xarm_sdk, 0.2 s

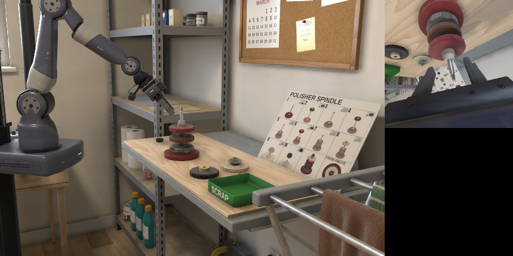R 540 146 1035, 62 18 -76, -29 96 0, 60. Base. Camera 950 -1282 1277, -22 95 -21, 97 22 0
arm.set_servo_cartesian([540.3, 146.0, 1034.7, -179.7, 40.5, -163.1])
arm.set_gripper_position(464)
base.move(0.0, 0.0, 0.0)

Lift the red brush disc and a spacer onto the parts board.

arm.set_servo_cartesian([540.7, 145.8, 1034.8, -179.9, 40.6, -163.3])
